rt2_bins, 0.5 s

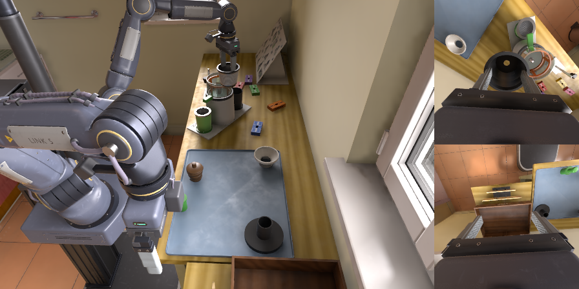R 389 -419 478, 0 0 -100, 0 100 0, 110. L 464 473 342, 1 0 -100, -57 82 -1, 64. Base. Camera 519 -694 909, -8 76 -65, 100 7 -5

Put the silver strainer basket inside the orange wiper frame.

0 128 129 128 128 128 128 0 93 196 116 128 129 130 98 128 128 128
